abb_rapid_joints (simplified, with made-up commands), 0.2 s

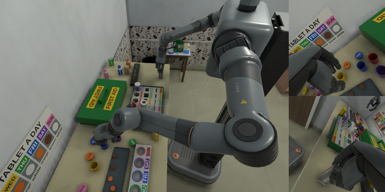R joints 14 62 -40 112 88 -59 -63, 420 -196 85, 0 0 -100, -6 100 0, 20, tips 17 29 123, 25 65 125, 6 65 124, -13 40 62. L joints -39 83 7 118 39 -38 57, 440 500 194, 0 0 -100, -95 -30 0, 29, tips 17 -24 124, 26 -70 125, 6 -69 125, -13 -40 66. Torso joints 789. Base. Camera 147 749 833, 28 -63 -73, -92 -39 -2
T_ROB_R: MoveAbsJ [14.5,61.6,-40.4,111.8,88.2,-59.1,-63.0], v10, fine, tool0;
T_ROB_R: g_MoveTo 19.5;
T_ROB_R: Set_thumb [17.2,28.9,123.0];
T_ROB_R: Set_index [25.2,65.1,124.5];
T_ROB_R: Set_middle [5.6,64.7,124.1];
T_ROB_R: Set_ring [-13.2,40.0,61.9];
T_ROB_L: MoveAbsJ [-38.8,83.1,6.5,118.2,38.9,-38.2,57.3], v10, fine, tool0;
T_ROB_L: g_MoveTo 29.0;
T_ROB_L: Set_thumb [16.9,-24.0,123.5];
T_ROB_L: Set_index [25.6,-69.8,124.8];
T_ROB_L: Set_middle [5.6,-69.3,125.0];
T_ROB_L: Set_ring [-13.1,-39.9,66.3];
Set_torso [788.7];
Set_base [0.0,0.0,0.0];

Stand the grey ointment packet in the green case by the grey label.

T_ROB_R: MoveAbsJ [14.5,61.5,-40.4,111.6,88.3,-59.1,-63.2], v10, fine, tool0;
T_ROB_R: g_MoveTo 4.6;
T_ROB_R: Set_thumb [17.7,36.9,121.2];
T_ROB_R: Set_index [25.1,60.5,123.5];
T_ROB_R: Set_middle [5.6,60.3,122.4];
T_ROB_R: Set_ring [-13.2,40.0,59.4];
T_ROB_L: MoveAbsJ [-38.7,83.1,6.4,118.2,38.9,-38.2,57.3], v10, fine, tool0;
T_ROB_L: Set_thumb [16.8,-23.8,123.5];
T_ROB_L: Set_index [25.8,-69.8,124.8];
T_ROB_L: Set_ring [-13.3,-40.2,66.2];
